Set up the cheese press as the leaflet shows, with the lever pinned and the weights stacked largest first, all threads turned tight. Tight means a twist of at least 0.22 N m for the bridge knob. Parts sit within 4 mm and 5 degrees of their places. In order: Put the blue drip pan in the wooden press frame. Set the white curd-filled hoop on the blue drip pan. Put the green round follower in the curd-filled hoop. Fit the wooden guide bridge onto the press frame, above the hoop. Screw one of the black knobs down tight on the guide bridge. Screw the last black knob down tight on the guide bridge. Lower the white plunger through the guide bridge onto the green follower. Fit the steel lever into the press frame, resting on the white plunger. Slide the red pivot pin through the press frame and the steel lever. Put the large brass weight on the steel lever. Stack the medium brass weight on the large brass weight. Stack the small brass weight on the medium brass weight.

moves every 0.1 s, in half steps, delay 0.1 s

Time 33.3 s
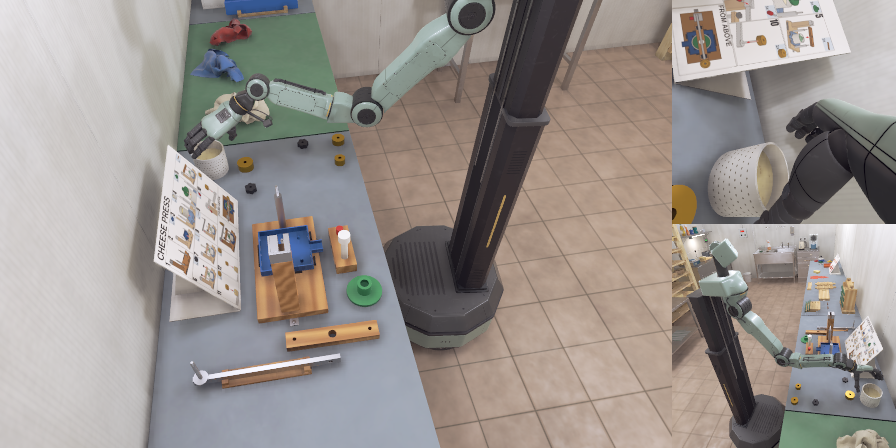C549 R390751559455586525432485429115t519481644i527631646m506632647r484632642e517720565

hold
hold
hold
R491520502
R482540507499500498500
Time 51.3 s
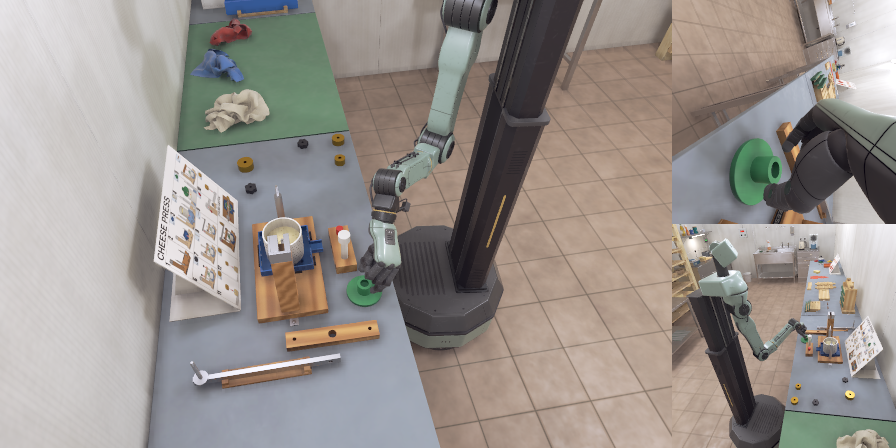C549 R514767434451585481537500407034t519520649i519593650m508553590r487548580e570741542

R494516499
R497508500
hold
hold
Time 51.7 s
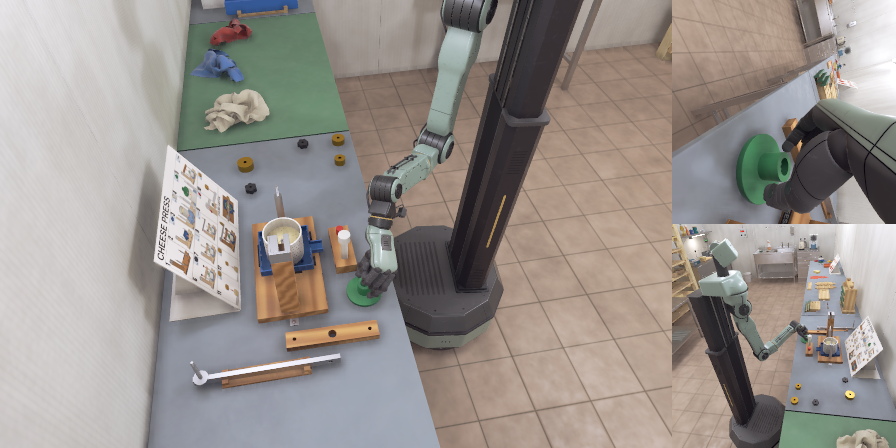C549 R512771434451585480537500407034t519520649i519593650m508553590r487548580e570741542

hold
Rt500504500i500496500
Rt500505500i500495500
Rt500505500i500495500
Rt500504500i500495500
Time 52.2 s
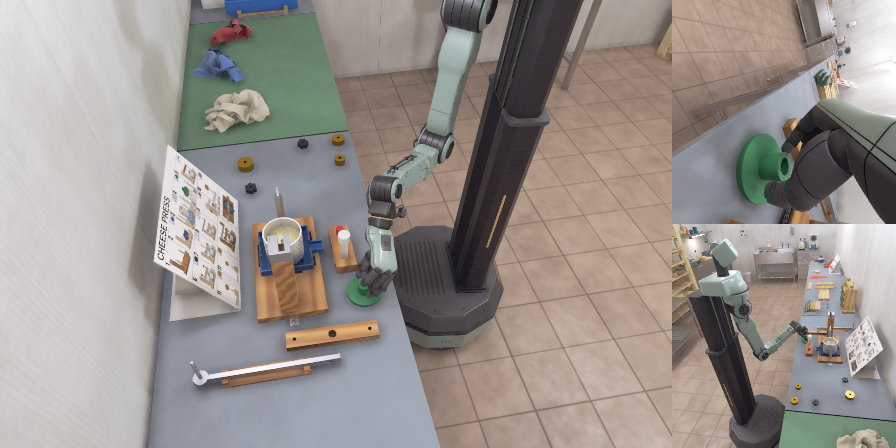C549 R512771434451585480537500407027t520524649i520588650m508553590r487548580e570741542

Rt500504500i500495500
Rt500504500i501495500
Rt500504500i501494500
Rt500505500i501494500
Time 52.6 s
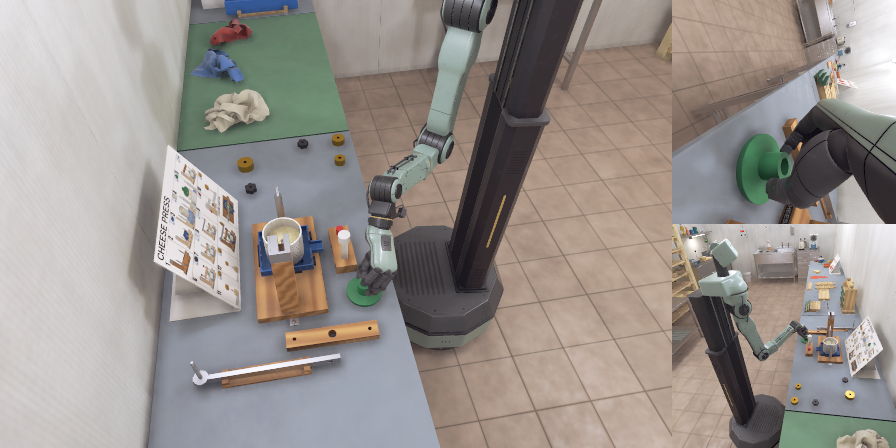C549 R512771434451585480537500407021t520528649i520583650m508553590r487548580e570741542

Rt500505499i500495499r500500499
Rt501515496i502486496m500500497r500500497
Rt502524493i503477493m500499496r500500496
Rt502526492i504475492r500500496
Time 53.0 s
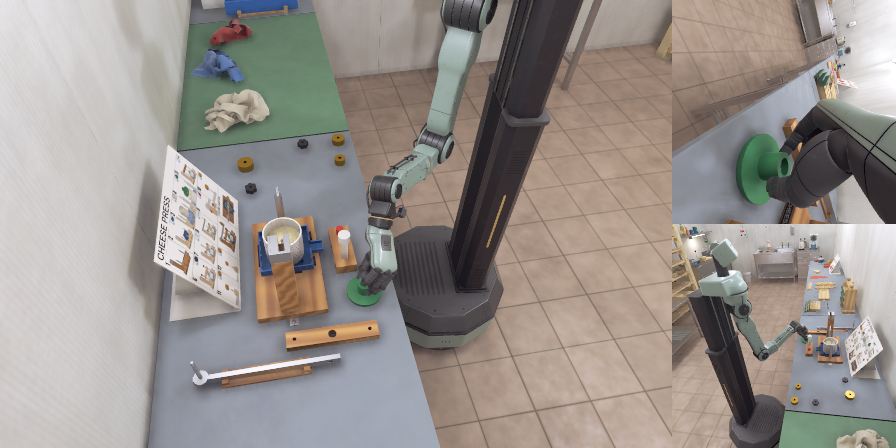C549 R512771434451585480537500407018t520530648i520581650m508553587r487548577e570741542

R500492500t502527492i504473491m500500496r500500496
R500478500m500500496r500500497
R500468500m500500496r500500497
R500464500m500500496r500501497
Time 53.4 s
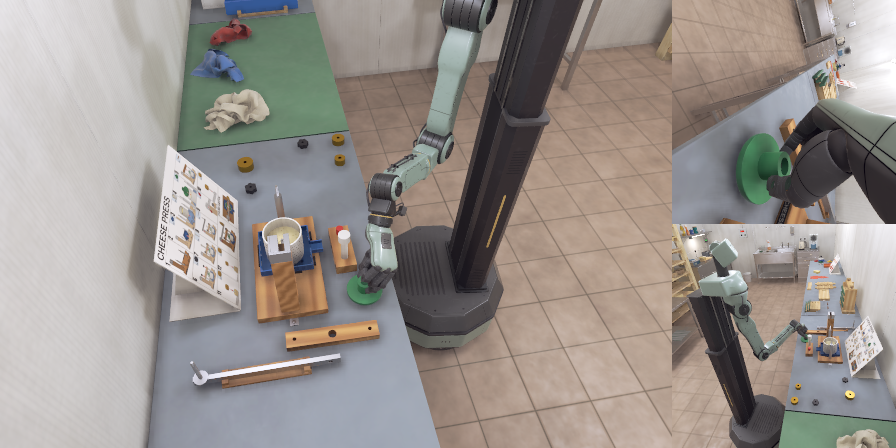C549 R512766434451585480537500407017t520531648i520581650m508552582r487549572e570740541

R500470500
Rm500500496r500501497
hold
Rm500501497r499501498
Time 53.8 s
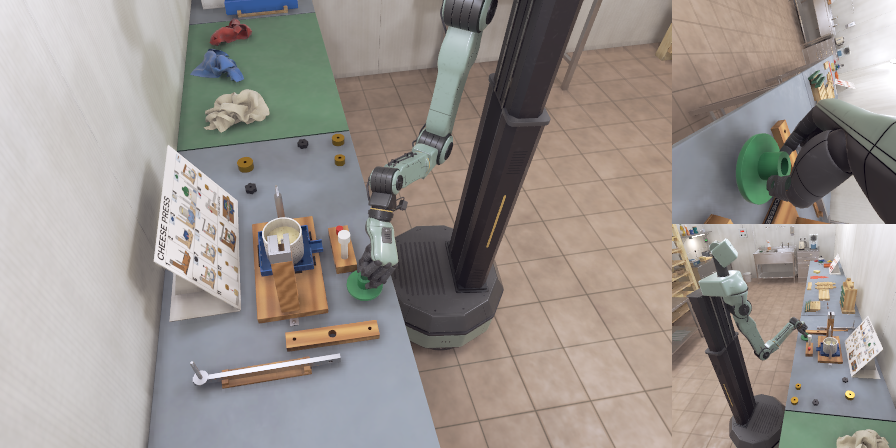C549 R512763434451585480537500407017t520531648i520581650m509552578r487550569e569740540

hold
R498488501t501526492m500501499r500502499
R496470498
R492444496501500502500
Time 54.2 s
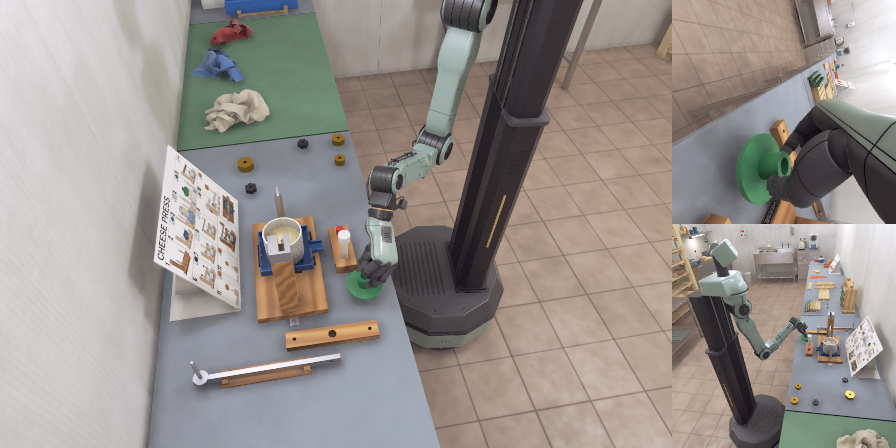C549 R512760434451585480537500407018t520531648i520581650m508554576r487552568e568740539

R486418496503498503500
R478404502502494506500
R472402513502490512500
R459414528502488509500
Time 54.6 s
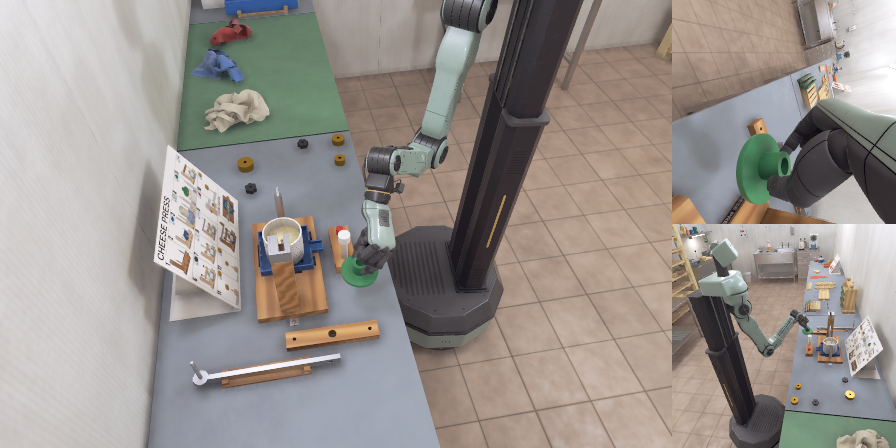C549 R507741434447582479541503409018t520531648i520581650m508554576r487552568e562737532

R441428542501486502500
R426450555499488493500
R415474561500492487500
R411494562500496487500
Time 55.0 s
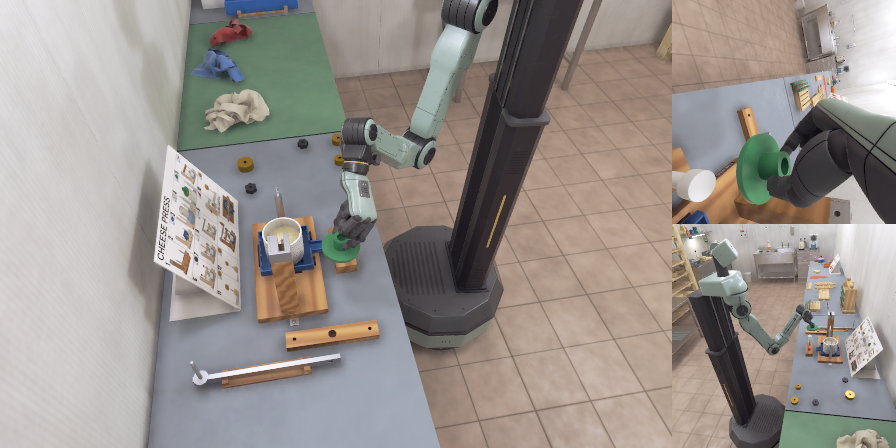C549 R490729447453584474549500413018t520531648i520581650m508554576r487552568e550733530

R411504559
R410510554
R411514552
R410518547
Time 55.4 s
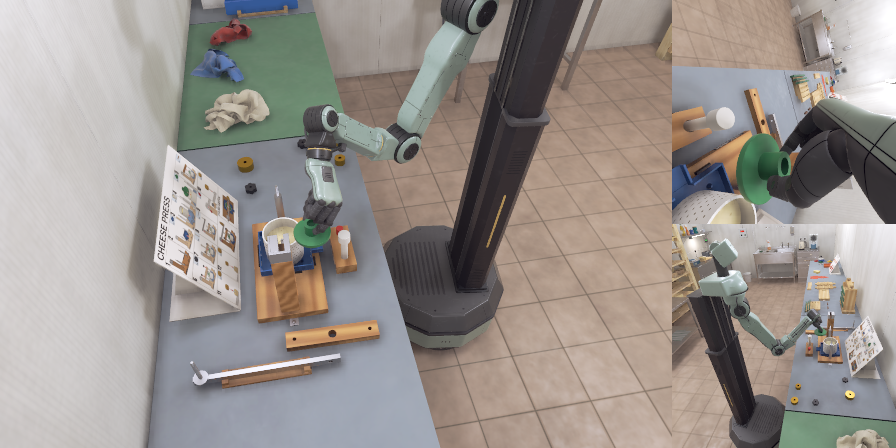C549 R473732457455585473550499413017t520531648i520581650m508554576r487552568e539730534

R410520544
R424520536
R451524522
R478520508
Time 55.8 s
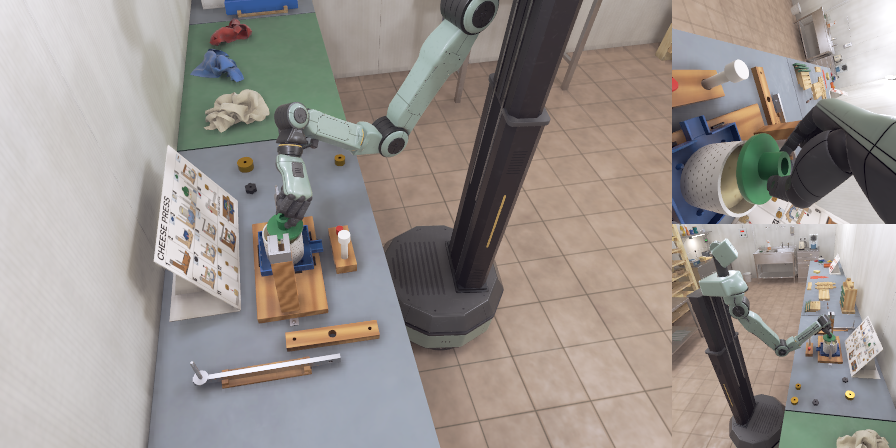C549 R456737465455585474549499413017t520531648i520581650m508554576r487552568e531727536

R494508502
hold
hold
R500500500
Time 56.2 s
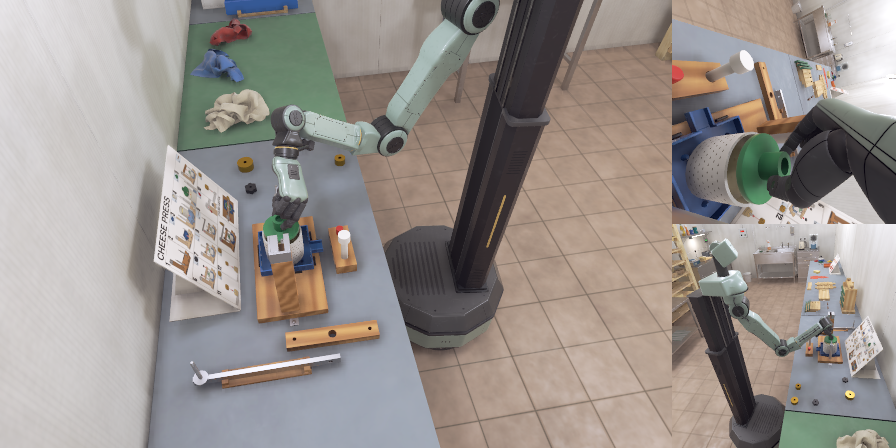C549 R456738465454585474549500413017t520531648i520581650m508554576r487552568e531727537

R500504500
R500508500
R500510500
R500510500
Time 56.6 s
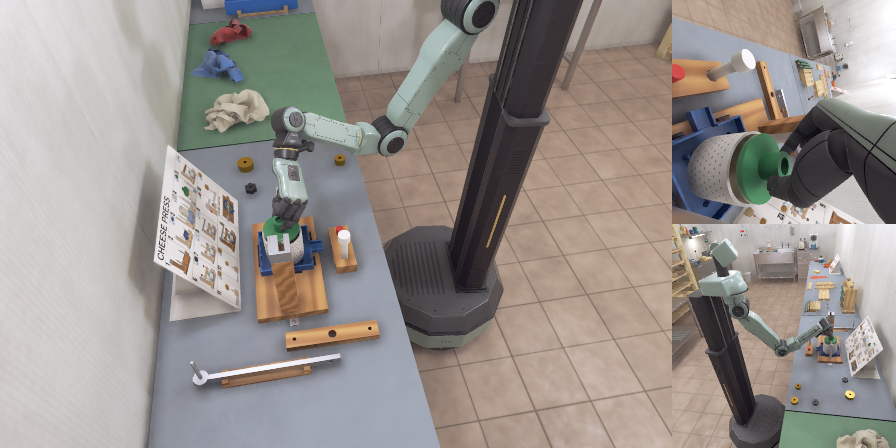C549 R455740465454585474549500413017t520531648i520581650m508554576r487552568e532727537

R501512502
R501512502
R500510500
R500508500
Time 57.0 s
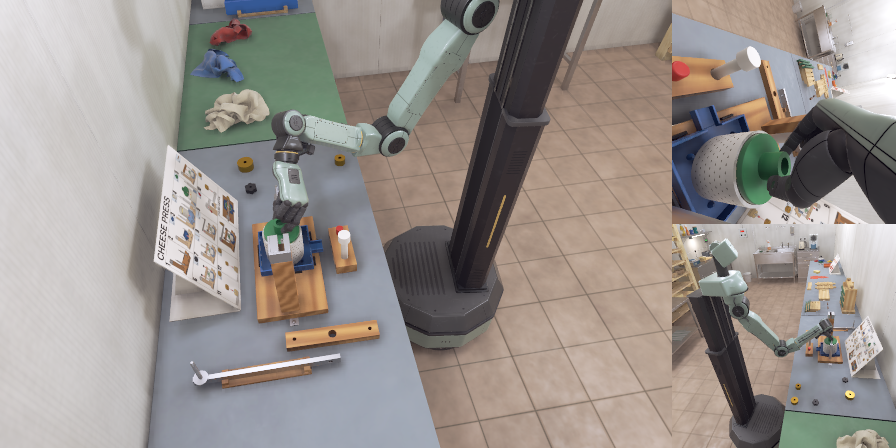C549 R455742465454585474549500413017t520531648i520581650m508554576r487552568e533728537

R500508500
R501510502
R501510502
R501510502
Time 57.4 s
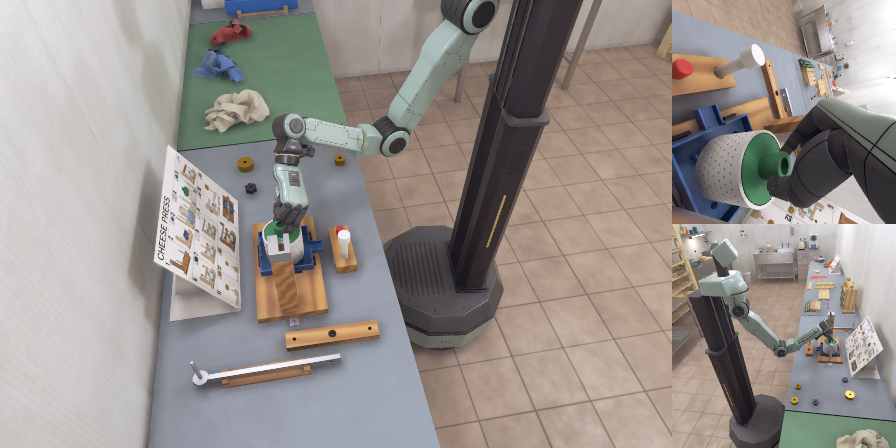C549 R455745465454585474549500413017t520531648i520581650m508554576r487552568e534728538

R501510502
R503510500
R503510500
R501510502
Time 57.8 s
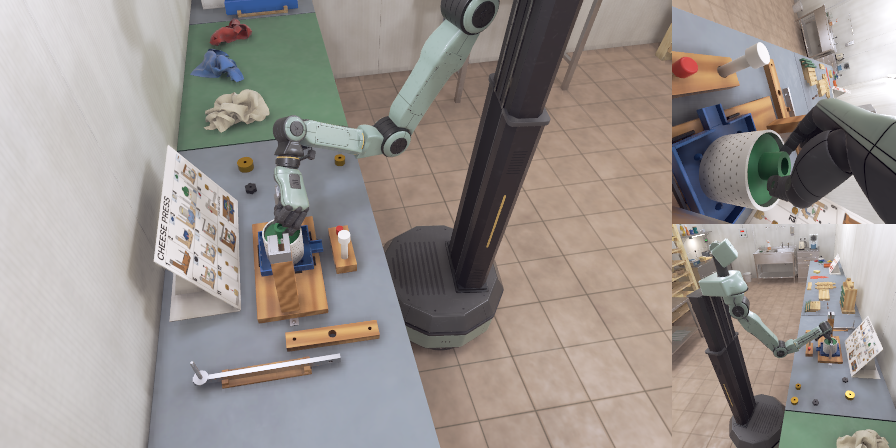C549 R456747465454585474549500413017t520531648i520581650m508554576r487552568e535729538

R501510502
R500510500
R500510500
R501508502
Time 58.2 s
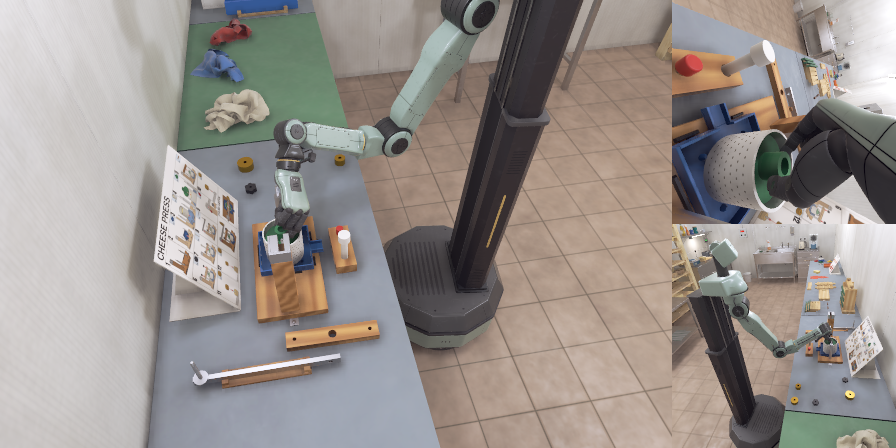C549 R456750465454585474549500413017t520531648i520581650m508554576r487552568e535729539

hold
hold
hold
hold
hold
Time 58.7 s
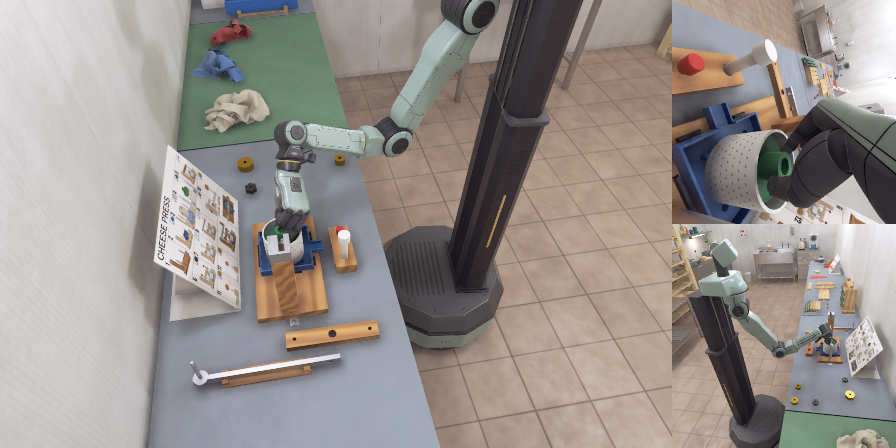C549 R456750466454585474549499413018t520531648i520581650m508554576r487552568e536729539

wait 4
R500502497t501519495i504479494
Rt500507499i501493499
Rt500499500i500501500
hold
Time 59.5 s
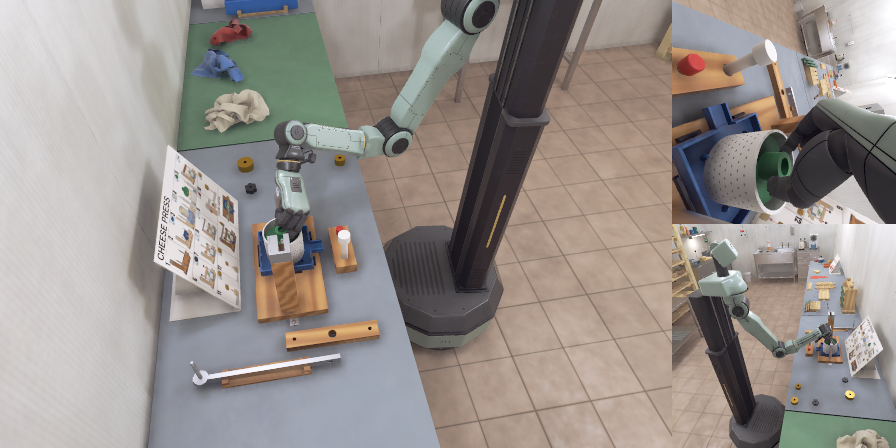C549 R456750465454585474549499413021t519528649i520582650m508554576r487552568e536729539

Ri500501500
Rt500501500i500501500
Rt501498500i500503500
Rt501494500i500507500m500499504r500499503
Rt501494500m500498508r500499506
Rt500497500m500498509r500499506
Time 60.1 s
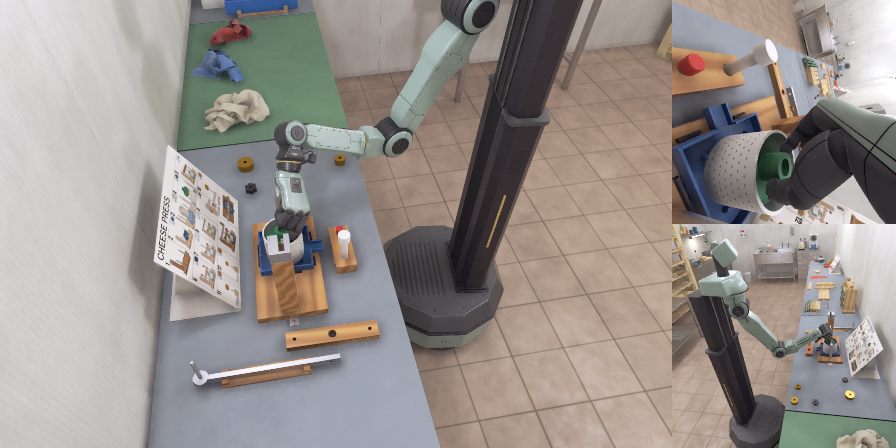C549 R456750465454585474549500413027t520524649i520588650m508553578r487551570e536729539

R498496501m499500508r500499506
R498486501m499501505r500498505
R500474500m500501503r500498505
R500466500
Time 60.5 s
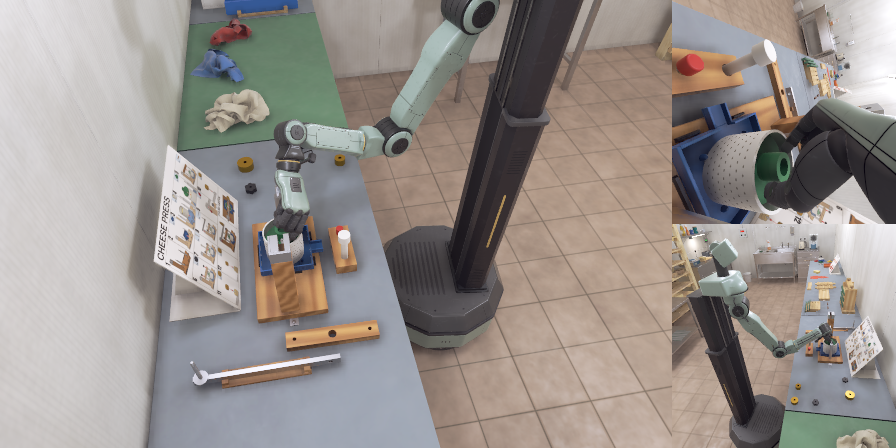C549 R456748465454585474549500413030t520522649i520590650m508552588r487549577e535729538

R500466500m500500501
R501480502
hold
hold
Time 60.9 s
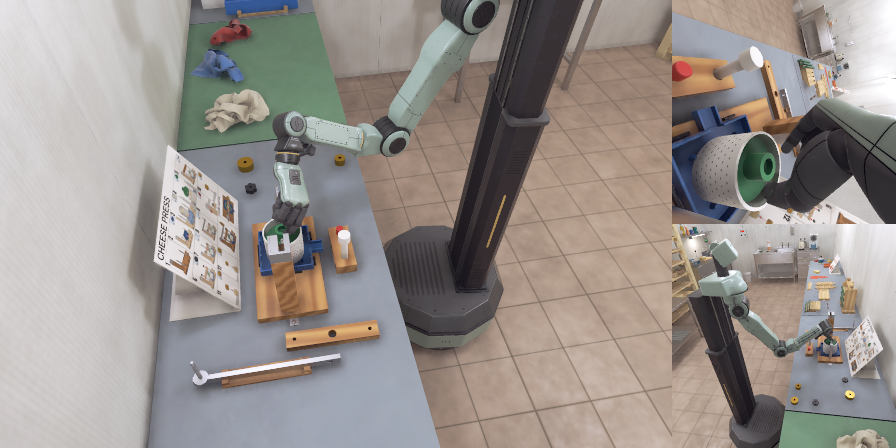C549 R456743465454585474549500413030t520522649i520590650m508552589r487548580e533728538

hold
Ri500501500m500500501
Rt499492502i501510502m499501514
Rt500480502i502521502m498511537
Rt500473500i506528500m498545554
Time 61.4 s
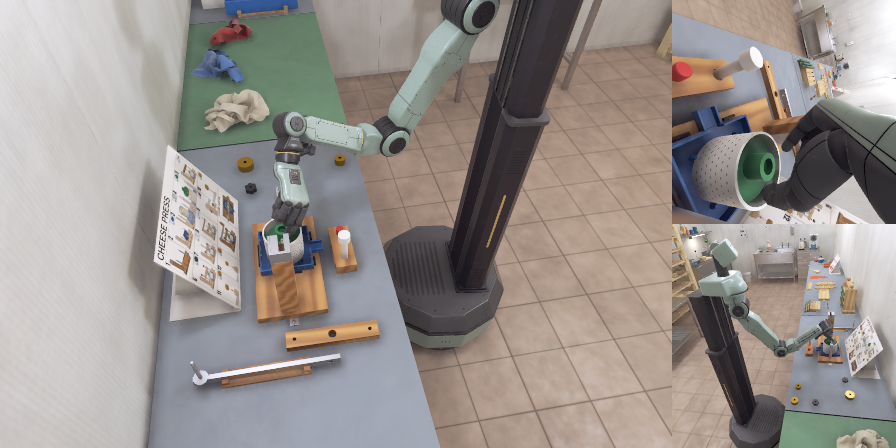C549 R456743465454585474549500413046t519512651i521602652m507553608r487548580e533728538

Rt501477498i509522497m500569542
Rt500485497i508513498m502558519
Rm503527501
Rm501509499
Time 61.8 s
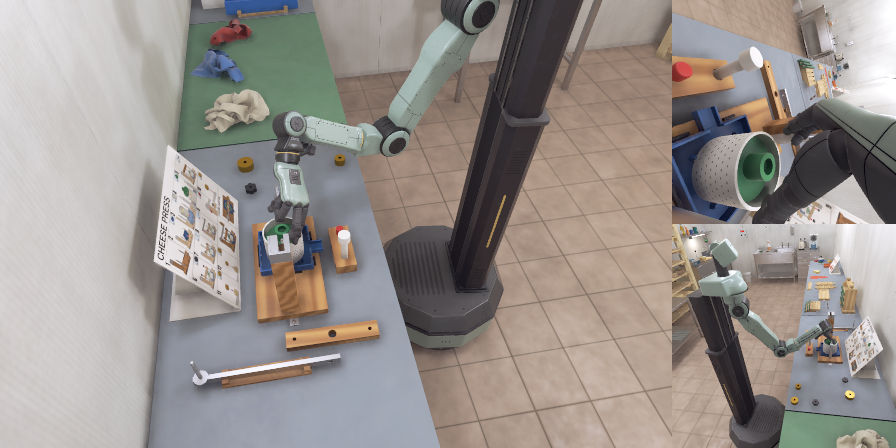C549 R456743465454585474549500413115t520488648i530625649m508622650r487548580e533728538

hold
R506494495t500504501i500498500m500495500
R517484483t500508501i500494500m500490500
R534478465t500511501i500493500m500488501
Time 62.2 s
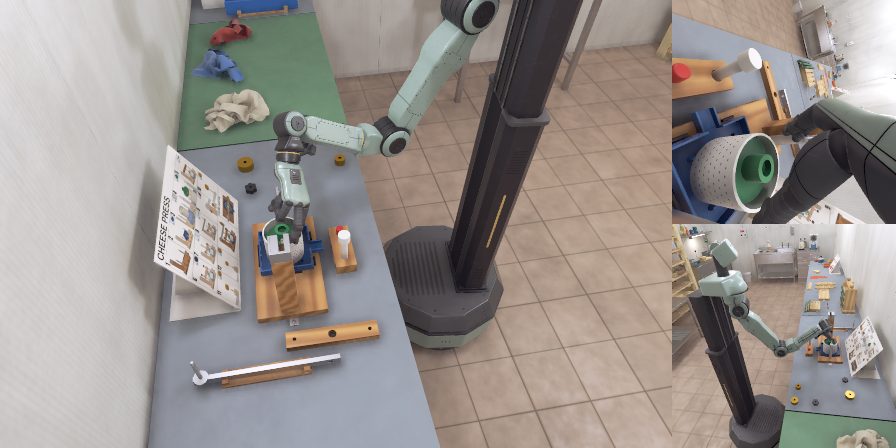C549 R457741464454585474549500413108t520492649i530619651m508619649r487548580e534728537

R551480446500504497500t500511500i500492499m500490500
R562490430502508496500t500510500i500492499m500490500
R562504421504512492500t500510500i500490500m500490500
R559516417504514489500t500510500i500490500m500489500
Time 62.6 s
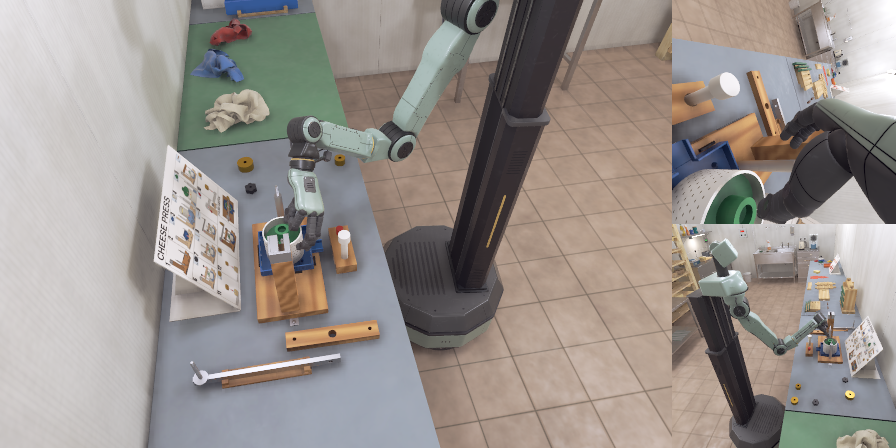C549 R470739450456587478544499410082t520506649i530608650m508605650r487548580e539729531

R553522416504514486500t500511500i500490500m500490500
R550528416503516485500t500509500i500490500m500495500
R547532415503516482500t500502500i500496500m500497500
R543536416505514481500t500502500i500497500
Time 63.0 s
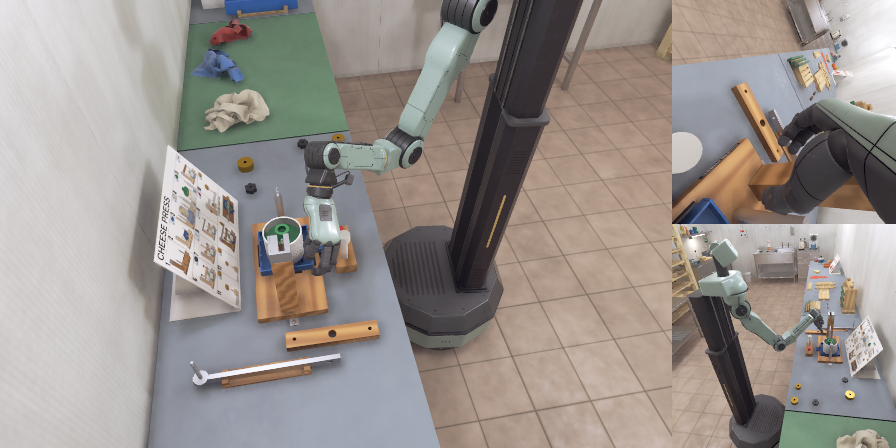C549 R482745431465593487532499405061t520516649i530596650m508596650r487548580e543727521

R540540416505514478500t500504500i500498500m500496500r500500499
R537542416506514475500t500499500i500499500m500499500r499500500
R534544418504514473500t500501500i500499500m500499500r500500501
R531546424504512473500t500499500m501501500r500500501
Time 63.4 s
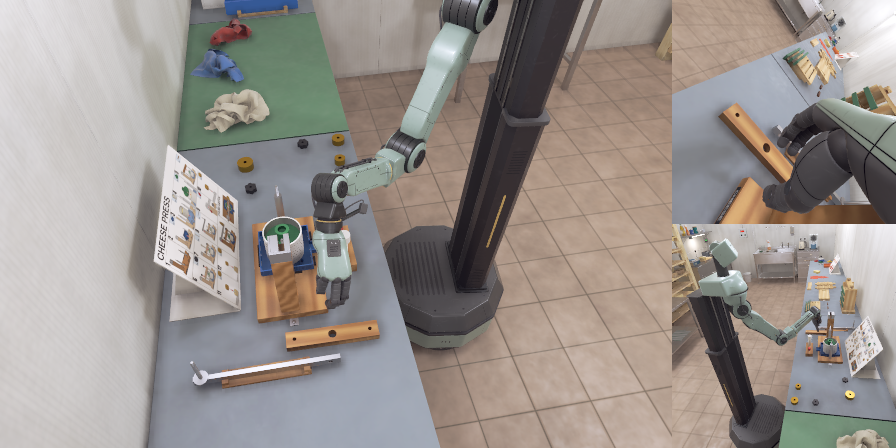C549 R492756411484599496521499402058t520517649i530595650m508594650r486548580e542720510

R526546433504510476500
R520544442504508479500m500501500
R513542462502506483500
R505536481501504489500
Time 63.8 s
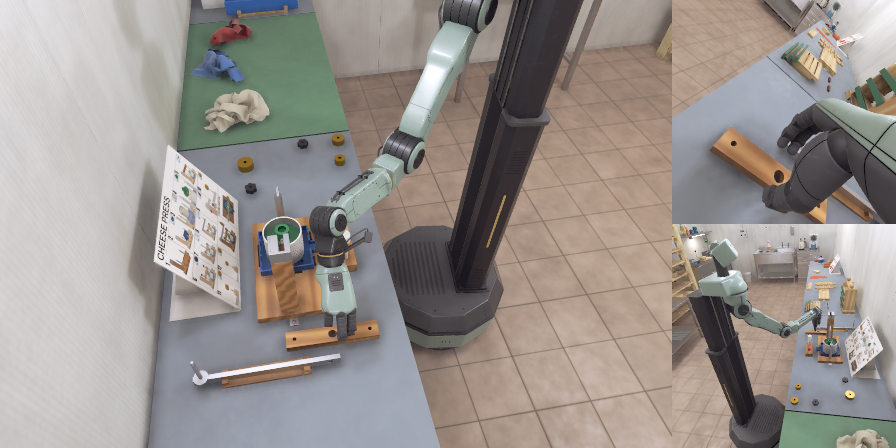C549 R497765401497600500516501401058t520517649i530594650m508595650r487548580e539711500

R501522494
R497506500499500498500
hold
R498498501
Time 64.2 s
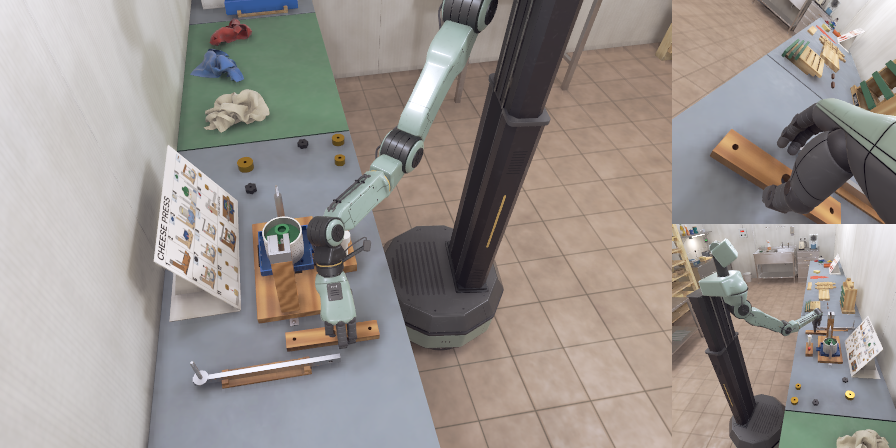C549 R497768400500600500515500401058t520517649i530594650m508595650r487548580e537710499

R500502500
R498514501
R498524501
R498532501499502498500
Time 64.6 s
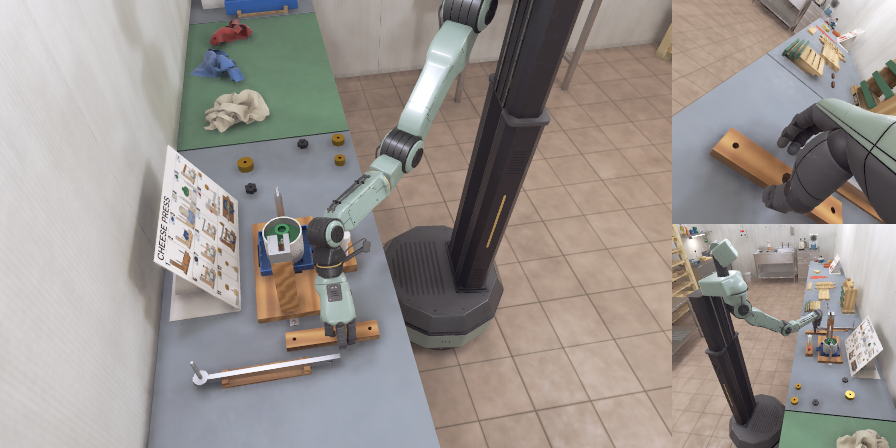C549 R497771400500600500515500401058t520517649i530594650m508595650r487548580e537710499

R499532498
R500526500500500500500
R500516500
hold
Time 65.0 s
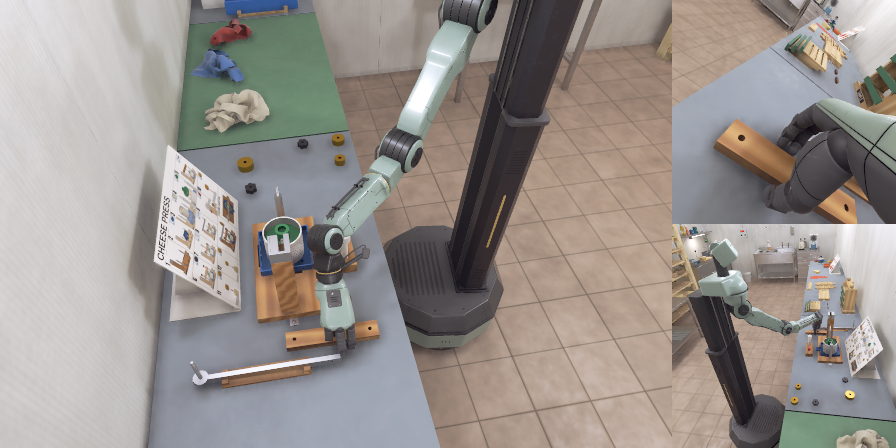C549 R497777400500600500515500401058t520517649i530594650m508594650r487548580e537709499

Rm500501500
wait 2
Rt500504500i501496500m500497500
Rt500505500i501495500m500495500
Rt500505500i500495500
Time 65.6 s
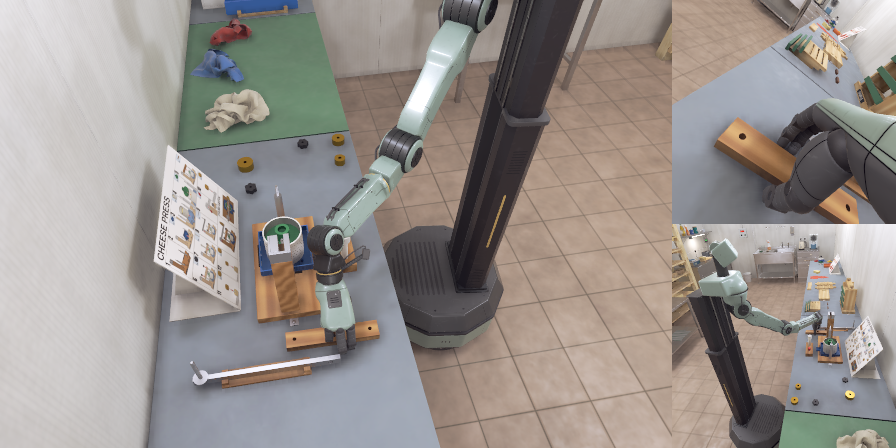C549 R497777400500600500515500401054t520519649i531592650m508592650r487548580e537709499

Rt500505500i500494500m500495500
Rt500505500i500494500m500495500
Rt500504500i500494500m500495500
Rt499500500i500499500m500495500
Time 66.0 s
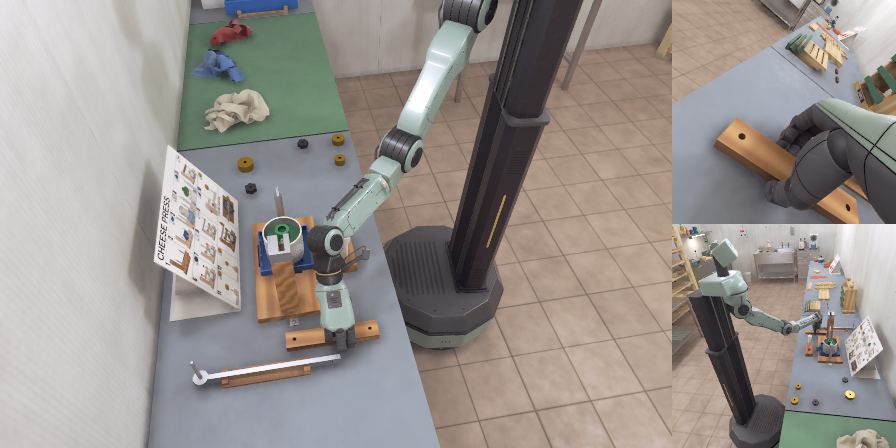C549 R497777400500600500514500401042t520524649i531585650m508585650r487548580e537709499

Rt500506499i499497499m500498499r500500499
Rt501517496i499493498m500495498r500500497
Rt502527493i499488497m499491496r500500496
R500492500t502528493i499487497m499488496r500500496
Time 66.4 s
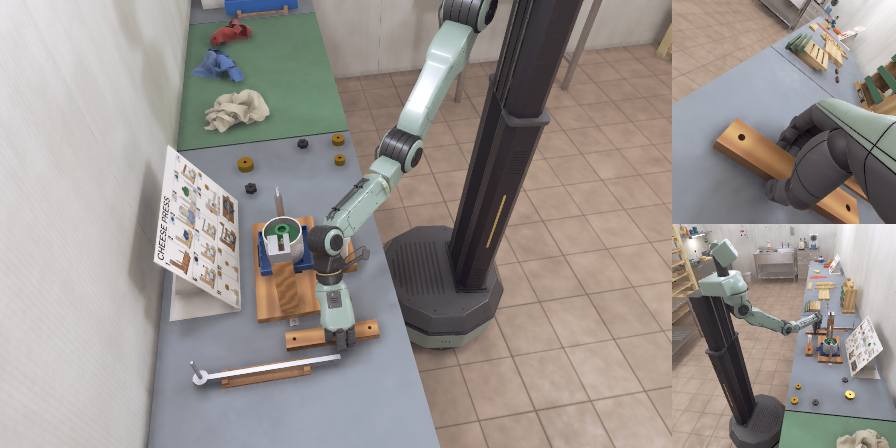C549 R497777400500600500514500401039t520527648i531584650m508585649r487548577e537709499

R500480500i498485497m499487496r500500496
R500468500r500500497
R498462501r500500497
R500470500r500501497
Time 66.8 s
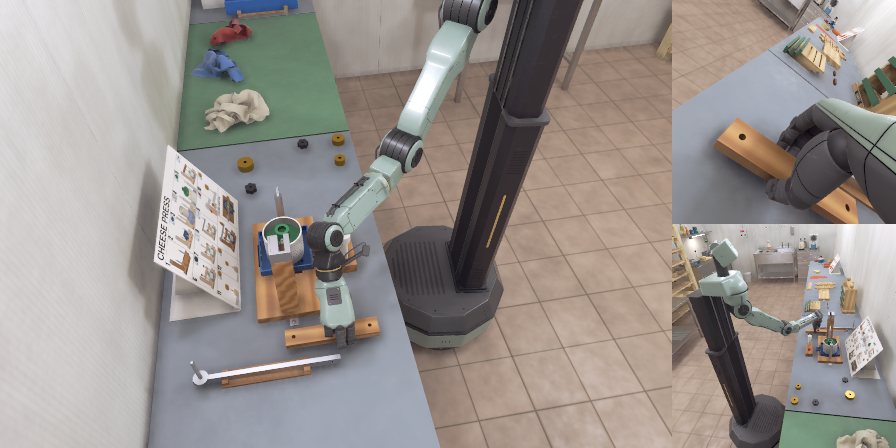C549 R496771400500600500514500401038t519527649i530584650m508584650r487548573e537710499

R500486500
R500496500r500501497
hold
hold
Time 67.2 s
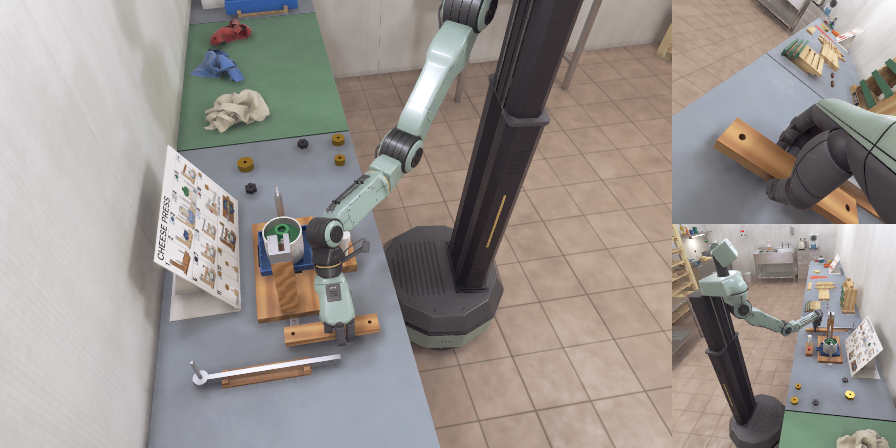C549 R496769400500600500514500401038t519527649i530584650m508584650r487550569e537710499

R499476498i499486496r500502498
R493452495
R488424492
R484404490
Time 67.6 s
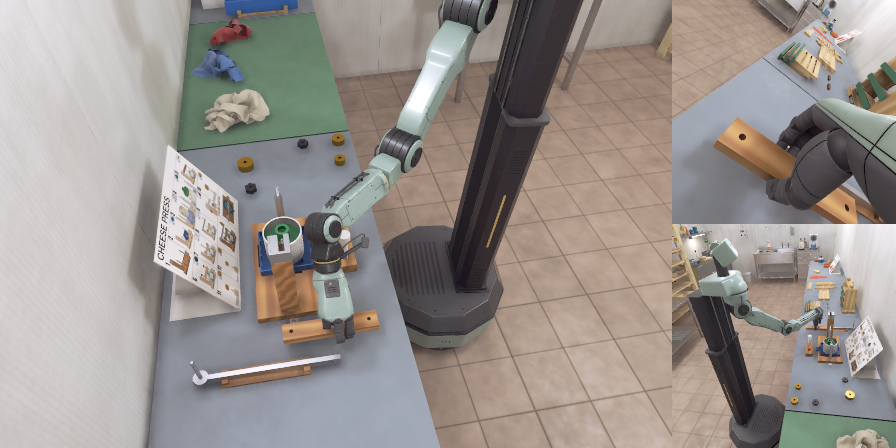C549 R495757399500600500514500401038t519527649i531583650m508584650r486552567e536708498

R481394492500506503500
R478392495501512504500
R479392496499514506500
R477390498501518507500
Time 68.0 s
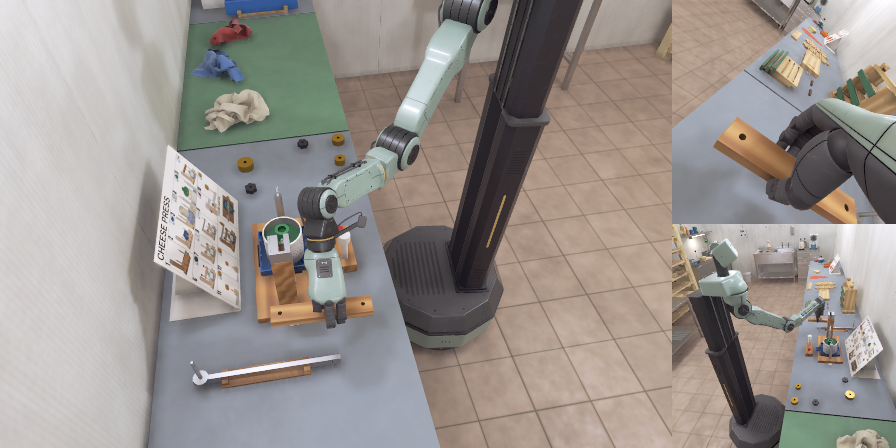C549 R490736397497600499507499400038t519527649i531583650m508584650r486552567e533703495

R475394504501522507500
R473394509499522508500
R470398514498524507500
R467396519498526507500
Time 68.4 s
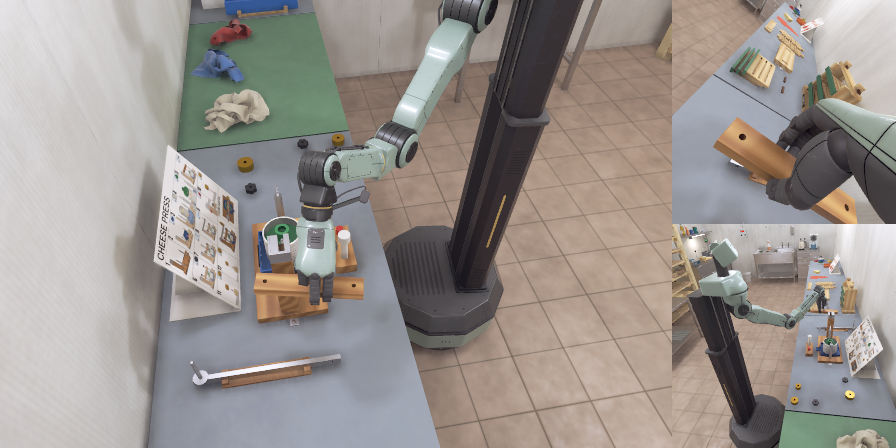C549 R484713399492600499490498401038t519527649i531583650m508584650r486552567e531697491

R463400527498530507500
R462402533497532505500
R461410541495534504500
R459418551497536503500
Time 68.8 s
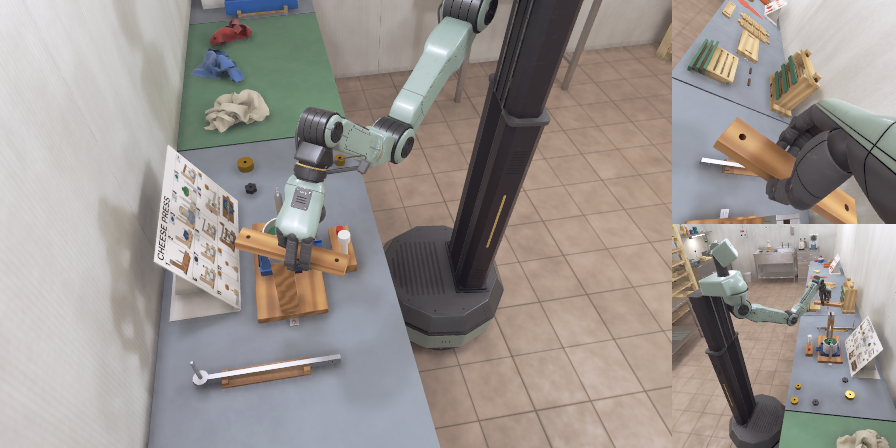C549 R474690408488599498463494407038t519527649i531583650m508584650r486552567e528692490

R458432562497536503500
R457446568497536503500
R461466575497538500500
R463480579497538500500
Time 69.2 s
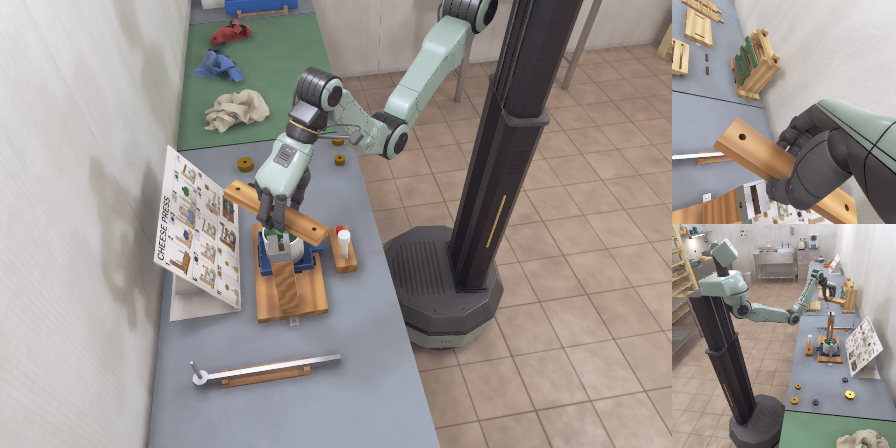C549 R466680421487599498441491420038t519527649i531583650m508584650r486552567e524690492

R467498580497538497500
R471514582497538497500
R476532581499536496500
R479546579501536494500
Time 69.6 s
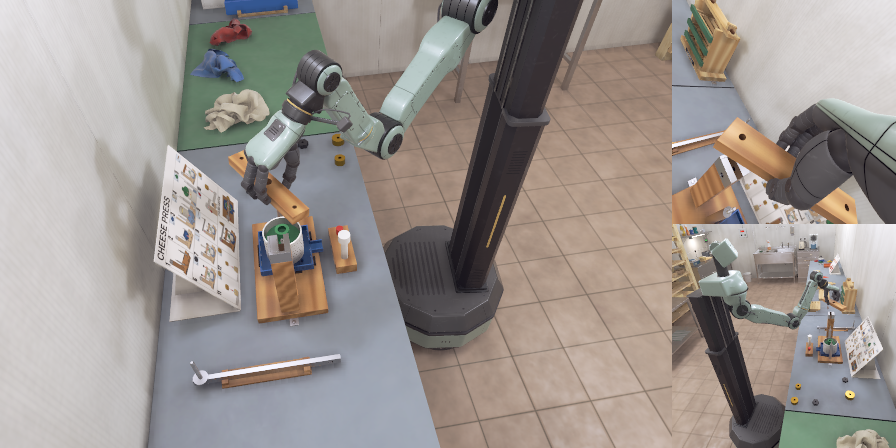C549 R460682439489599498420490440038t519527649i531583650m508584650r486552567e523697498

R481564572499538493500
R484578567499538493500
R490592557501534492500
R494600543502532493500
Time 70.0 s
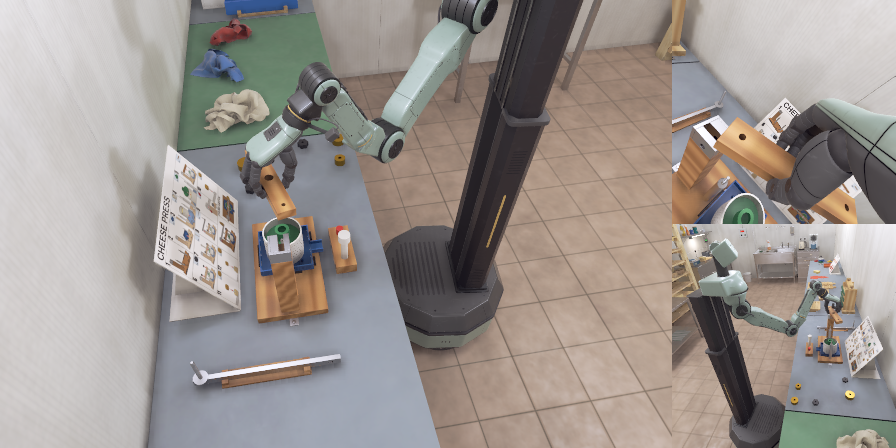C549 R457698453495600499407495465038t519527649i531583650m508584650r486552567e526708507

R495604529502528493500
R498602520501524494500
R499582511500518497500
R500558503502510499500
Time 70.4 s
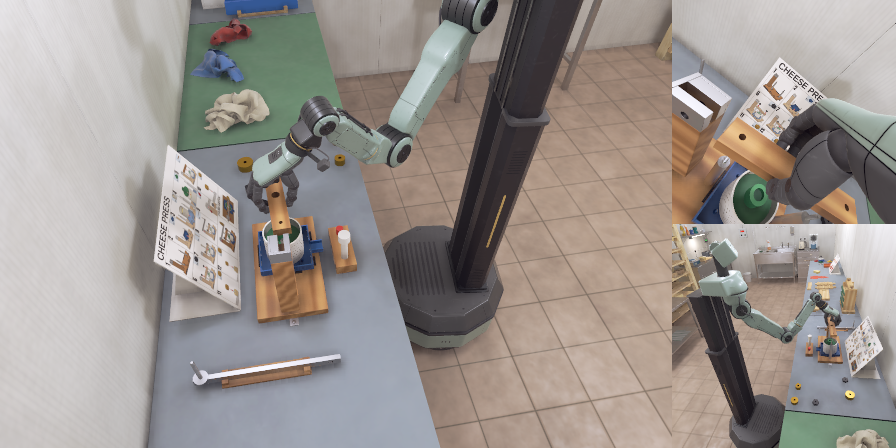C549 R456720458499600500402499483038t519527649i531583650m508584650r486552567e533718514

R500528500502504499500
hold
hold
hold
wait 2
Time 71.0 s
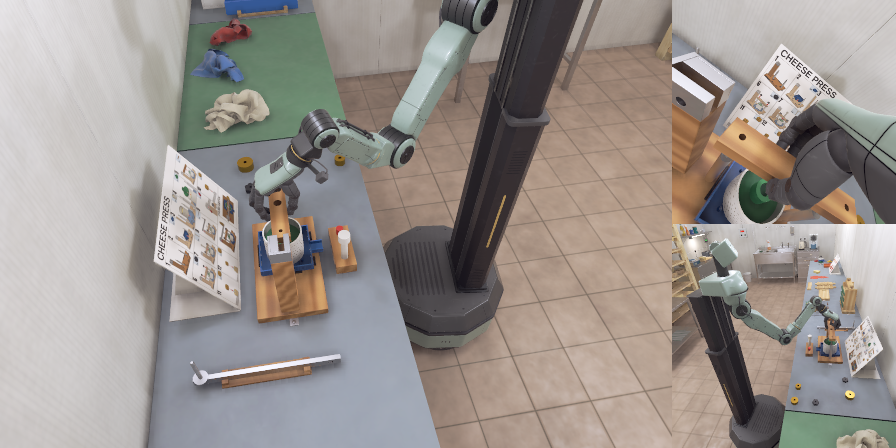C549 R456723458499600500401500484038t519527649i531583650m508584650r486552567e534719514

R501498502
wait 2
R500498500
hold
R500500500
R500506500503502500500
R500510497
R500510497
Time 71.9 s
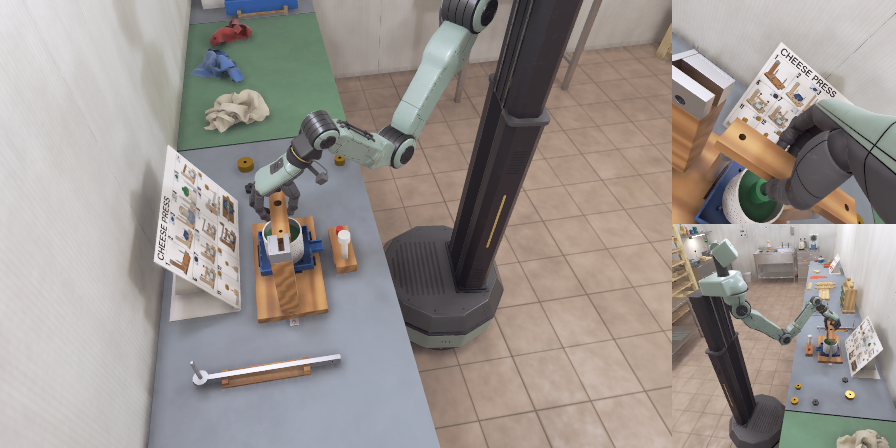C549 R456725458499600502401500485038t519527649i531583650m508584650r486552567e535719514

R500508500
R501510502
R501510502
R500510500
